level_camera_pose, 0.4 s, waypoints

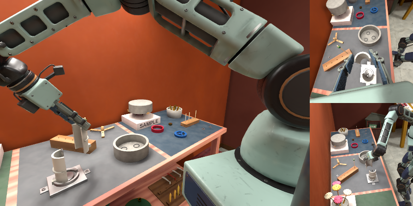R -263 198 478, 35 78 53, 84 -1 -54, 57. Base. Camera 389, 0 26 97, 100 -1 0
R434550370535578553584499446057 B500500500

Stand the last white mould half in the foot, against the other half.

R432557361547577542567499426051
